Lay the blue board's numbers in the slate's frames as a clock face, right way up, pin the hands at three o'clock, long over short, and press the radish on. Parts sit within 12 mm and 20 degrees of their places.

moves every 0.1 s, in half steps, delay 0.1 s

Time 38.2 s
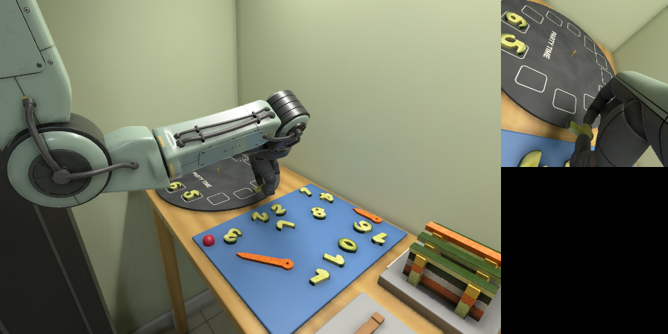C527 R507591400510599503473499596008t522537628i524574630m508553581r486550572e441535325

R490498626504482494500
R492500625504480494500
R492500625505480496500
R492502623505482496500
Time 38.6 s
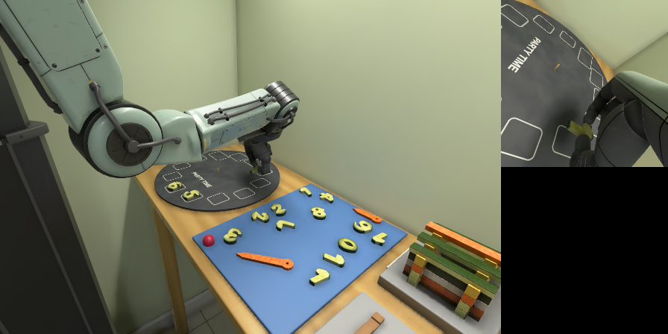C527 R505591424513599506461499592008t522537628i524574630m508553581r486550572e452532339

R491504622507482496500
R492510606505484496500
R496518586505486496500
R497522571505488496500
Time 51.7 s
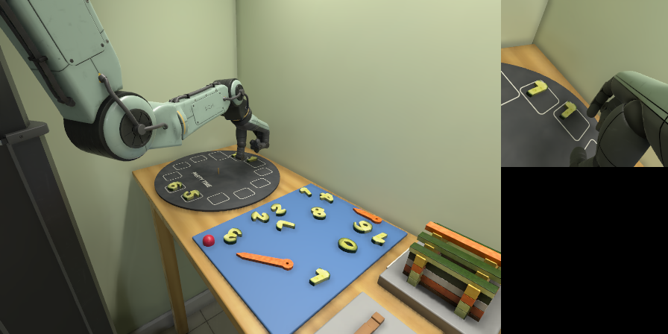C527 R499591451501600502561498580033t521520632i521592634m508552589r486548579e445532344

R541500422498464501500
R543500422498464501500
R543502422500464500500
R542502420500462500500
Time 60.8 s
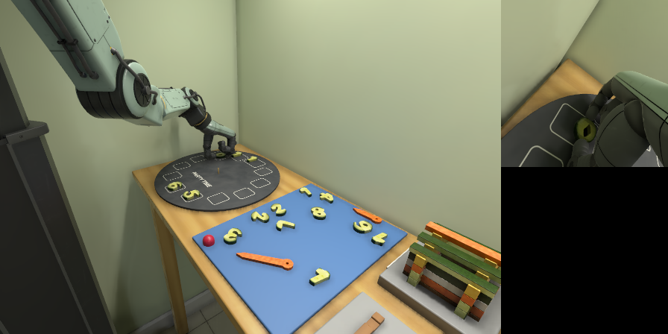C527 R471603473502600501581498558020t522529628i523583630m508553580r486551571e438523369

R502502499t500498500i500501500
R502498499i500501500
R499490498t500497500i500503500
R499482498t498493503i499507502m500500502r500499502
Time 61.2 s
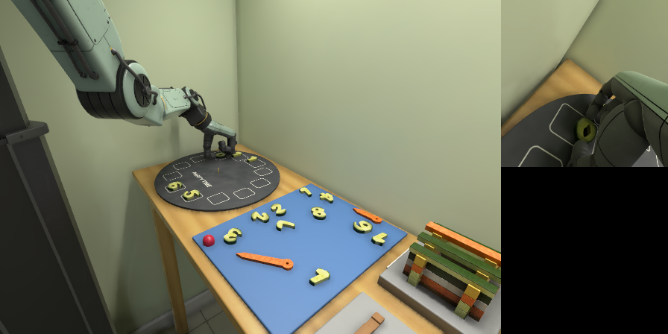C527 R471602473502600501581498558023t522527628i523585630m508553580r486551571e438523369

R500474500t499494503m500499505r500498505
R503472497t500497501m500499506r500499506
R515470482m500499506r500499505
R533470461500502500500m500500504r500500503
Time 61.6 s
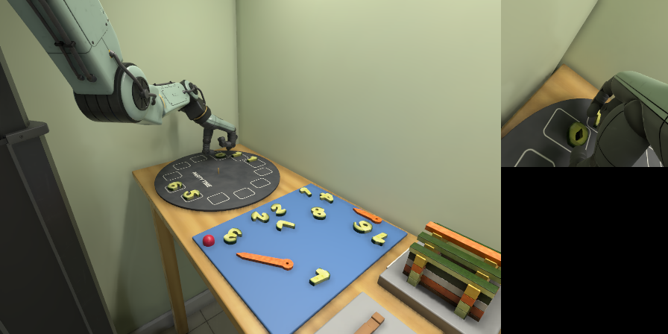C527 R472597472502600501581498558032t522521631i522591632m508552586r486549577e438524367

R556474434500504500500r500500502
R576480413500504500500t499501500
R585488403500504500500m500500501
R584496401500504500500
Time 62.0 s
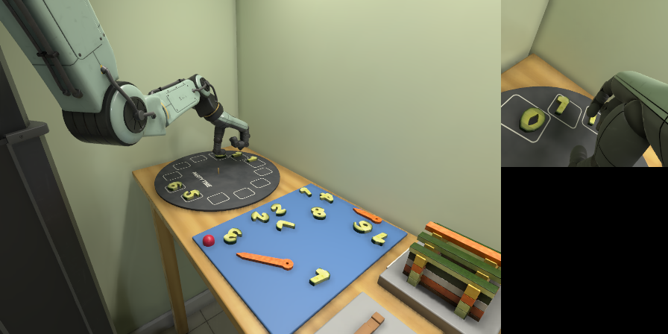C527 R485591457502600501583498556031t522521630i522591632m508552589r486549579e440529354

R585500403499504498500
R585500403497504499500
R584500401497504499500
R584500401499506498500
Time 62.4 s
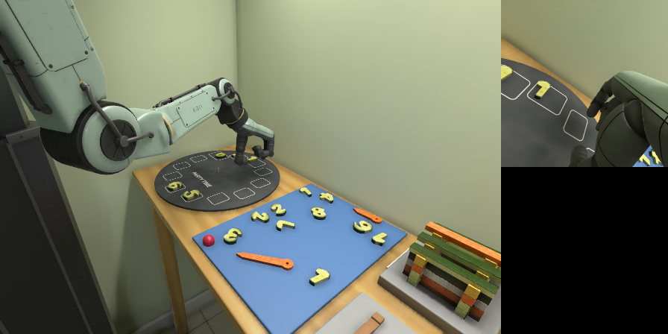C527 R504591435501600501584498554031t521522630i522591632m508552590r486549579e441533339

R583500404
R583500404500504500500
R583500404500506500500
R585500403497506499500
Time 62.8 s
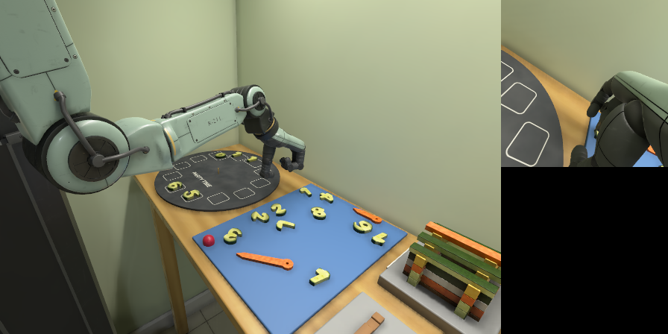C527 R523591413501600502586498551031t521522630i522591632m508552590r486549579e441535330

R584500401497504499500
R585500403499504498500
R583500404499506498500
R583500404
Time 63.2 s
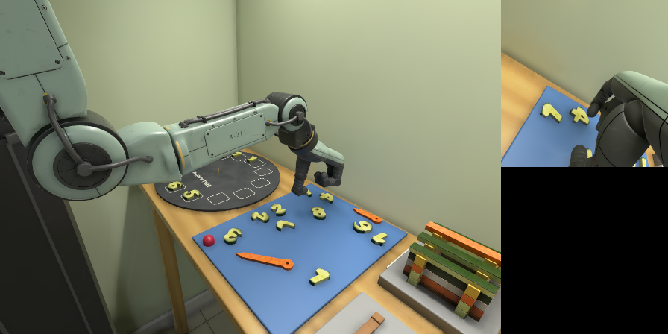C527 R542591391501600502587498548031t521522630i522591632m508552590r486549579e443535327

R583502404497504499500
R583504404497506499500
R577512410
R567516424499504498500
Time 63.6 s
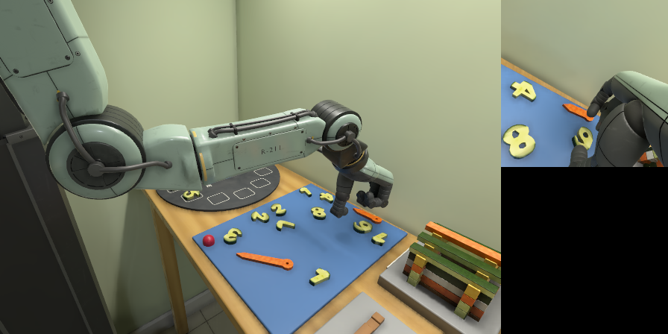C527 R560592370501600501589498545031t521522630i522591632m508552590r486549579e451534326

R547516446
R527516467
R512510485
hold
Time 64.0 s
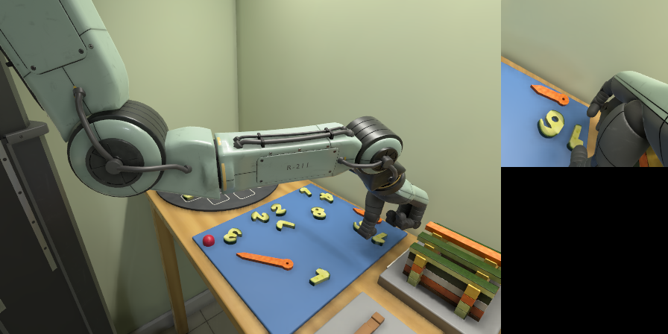C527 R569596359502600501590498544031t521522630i522591632m508552590r486549579e459532325

hold
hold
R498518501
R498536501
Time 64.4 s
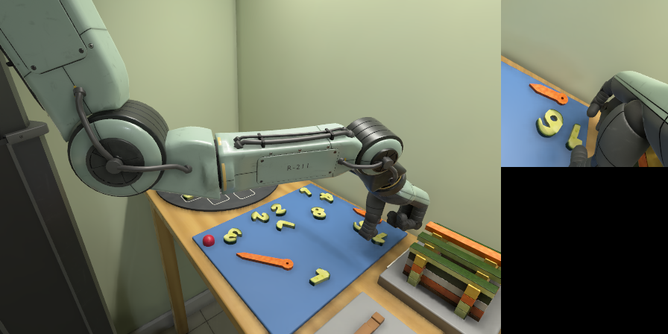C527 R569596359502600501590497544031t521522630i522591632m508552590r486549579e459532325

R499536503
R499524503
R498512501
R499504498
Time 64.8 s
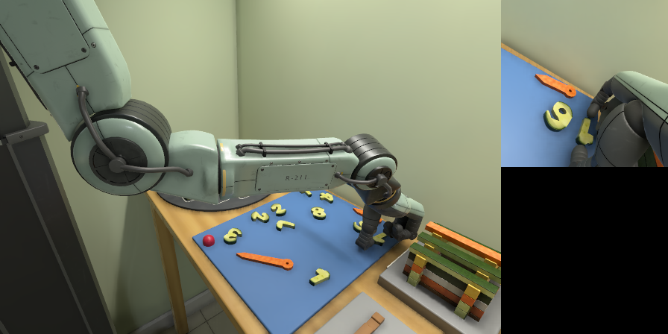C527 R569602360502600501590498544031t521522630i522591632m508552590r486549579e459532325

Ri499500500
Rt500499501
Rt501501499i500498499
R500508500t501505499i501495499
hold
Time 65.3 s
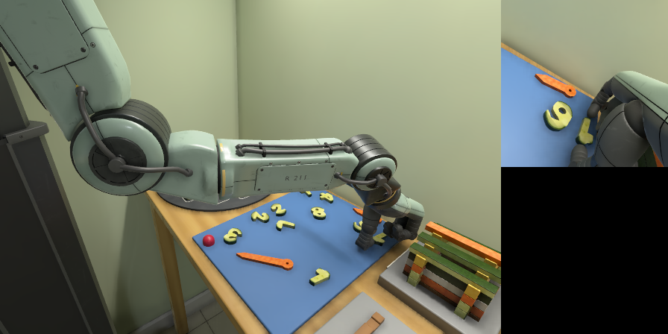C527 R569603359502600501590497544029t522523629i522590631m508552590r486549579e459532325

R498508501i500496500
Ri500495500
Rt500504500i501495500
Rt500500499i500499500
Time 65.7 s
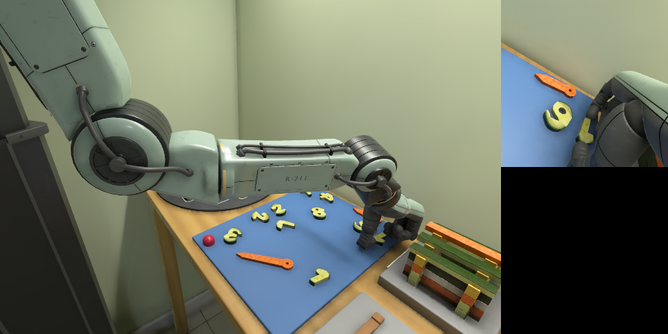C527 R569603360503600501590497544024t522526629i522585630m508552590r486549579e460532325

R497506499t500502499i500499499m500500497r500500498
Rm500500496r500500496
Rt500503500i500497500m500500496
Rm500500496r500500497
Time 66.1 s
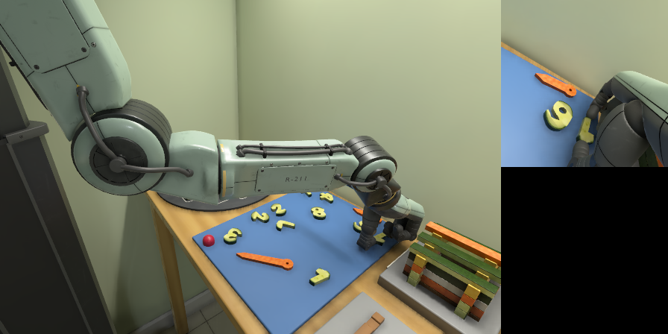C527 R569603359503600501590497544022t522527628i522585630m508552586r486549576e460532325

Rm500500496r500500497
hold
R497500499m500501497r500501497
R497494499
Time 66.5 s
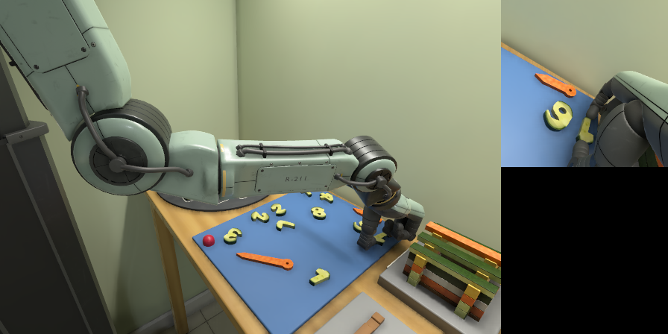C527 R569603359503600501590497544022t522527628i522585630m508552582r486549573e460532325

R498484501
R500474500
R500466500
R500466500
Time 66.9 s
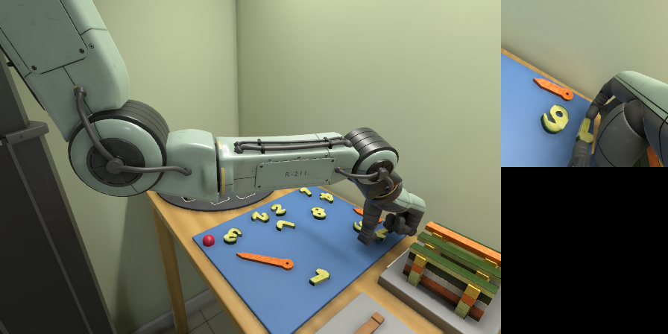C527 R569599359502600501590498544022t522528629i522585631m508553580r486550571e459532325

R500478500
hold
hold
hold
R478488516500506500500
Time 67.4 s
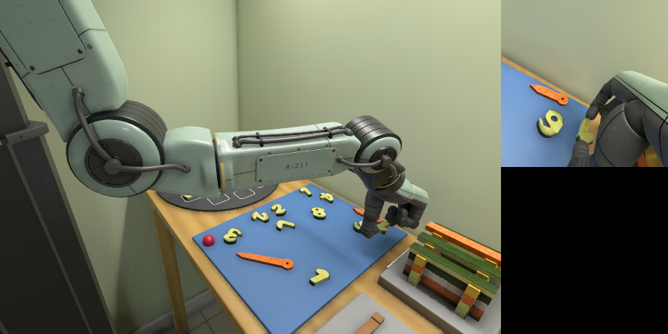C527 R569595359502600501590498544022t522528629i522585631m508553580r486550571e458532325

R454480537500512500500
R425482558500518500500
R403488574500522500500
R400494577500522500500
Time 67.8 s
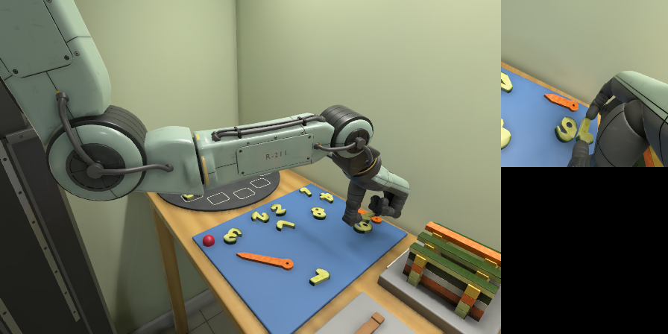C527 R559592367502600501593498536022t522528629i522585631m508553580r486550571e450534325

R405498573501522502500
R410500569501520502500
R411502569501520502500
R410502569501520502500
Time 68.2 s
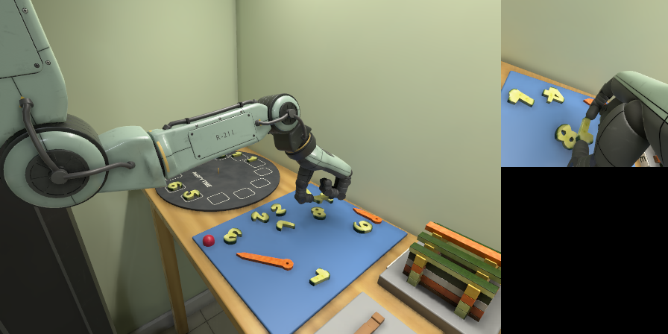C527 R538591383503600500598497520022t522528629i522585631m508553580r486550571e437536323

R410502569501520502500
R411502569501520502500
R410502571501520502500
R408502572501520502500
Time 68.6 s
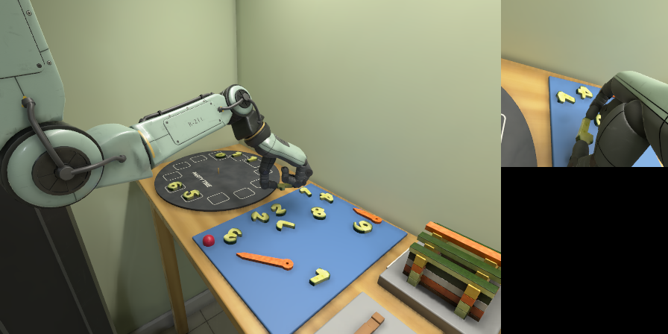C527 R518591398503600500600497504022t522528629i522585631m508553580r486550571e435536323

R405504575501522504500
R401508576499524504500
R405516575499522503500
R411530569499520503500
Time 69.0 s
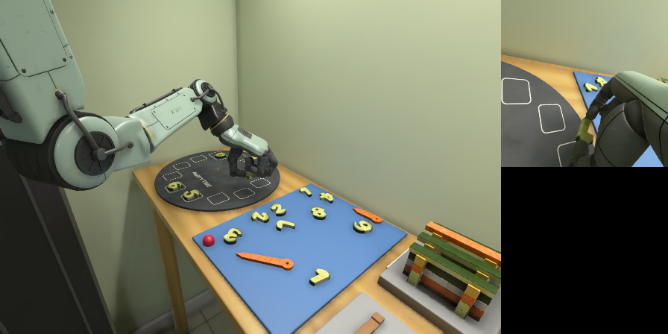C527 R497592414504600500599496487022t522528629i522585631m508553580r486550571e437535332

R432536553499514504500
R457534534499508504500
R478530516501504504500
R493524504501502504500
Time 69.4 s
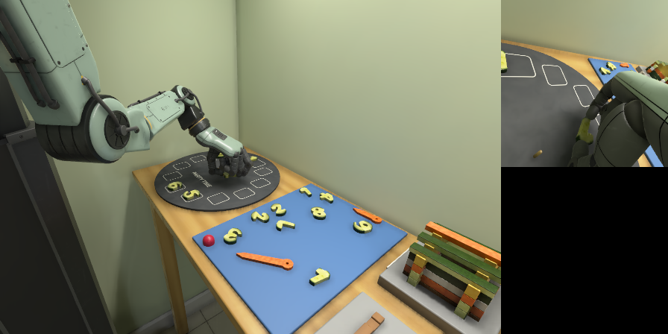C527 R482598426504600499597496476022t522528629i522585631m508553580r486550571e436532345

R500518500
R500512500
R501506502500500500500
hold
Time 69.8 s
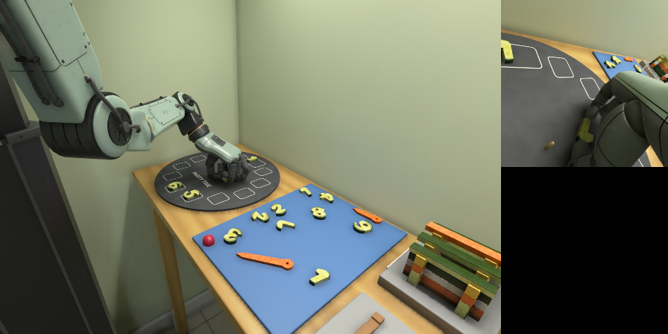C527 R481603426502600499597498475022t522528629i522585630m508553580r486550571e436532346

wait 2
R500504500t500501500i500498500
Rt500501500i500500501
Rt500499500i500501500
R499502498
R499500498t500498500i500502500
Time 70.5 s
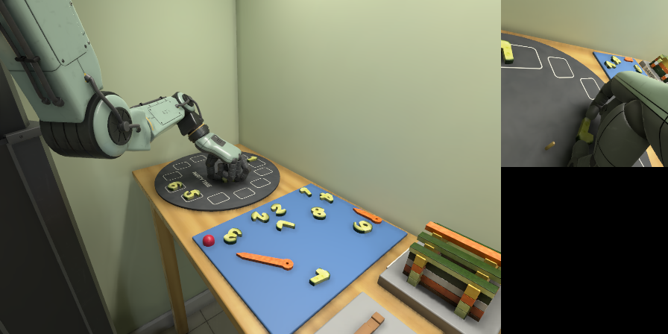C527 R481603427502600499597497475022t522527629i522585631m508553580r486550571e436532347

R500496500t500498500
R500490500t499494503i499506502
R500482500i499505503m500499504r500499504
R500476500t499497502m500499506r500499506
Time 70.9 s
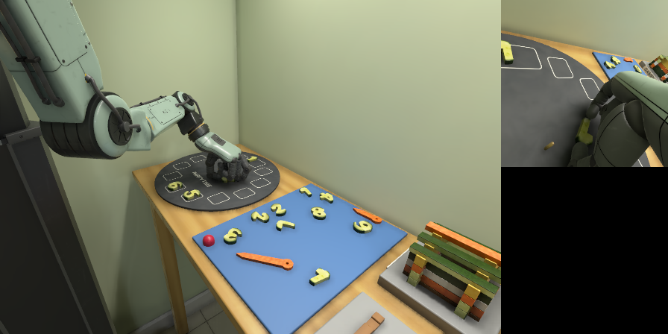C527 R481602427502600499597498475028t522524629i522588631m508553580r486550571e436532346

R501472497500498500500m500500507r500499506
R512468479500494500500m500500505r500500504
R527468455500490500500
R548476424500482500500r500500502
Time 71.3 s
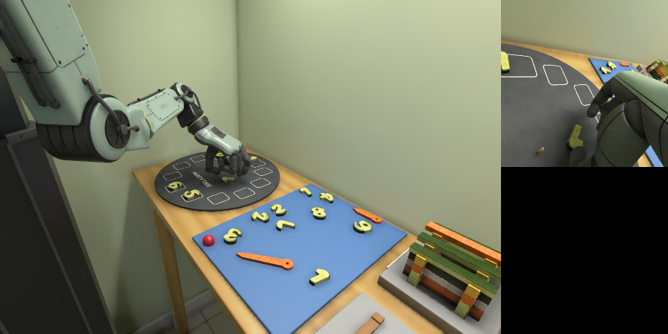C527 R482595425502600499597498477032t521521631i521592633m508553588r486549578e436533343

R566482403500474500500m500500501
R573490399500474500500
R571496406499476498500
R566500416499478498500
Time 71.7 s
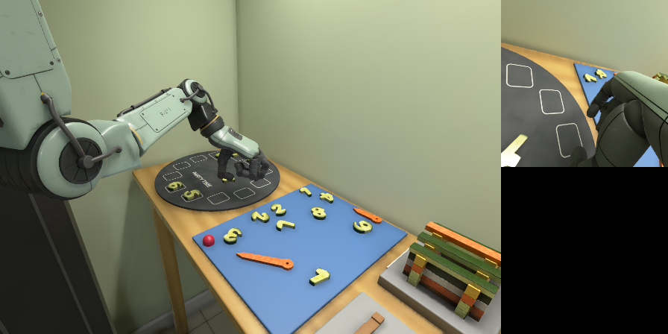C527 R495591406501600500600499494032t521521631i521592633m508552589r486549580e434536323

R563500424499480498500
R559500427501480497500
R556500428501480497500
R552500429499482498500
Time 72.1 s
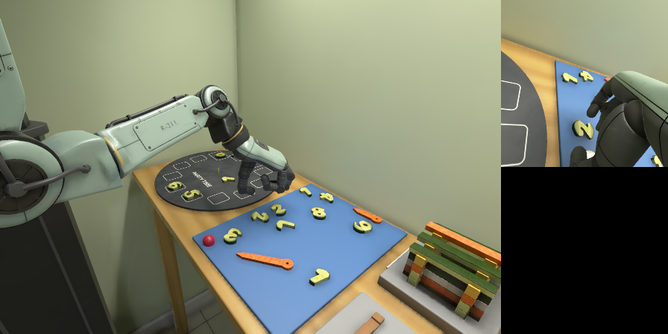C527 R509591389501600500599499510032t521521631i521592633m508552589r486549580e427535312

R551502432499484498500
R548502431499482498500
R544500430499482498500
R541500429499482498500
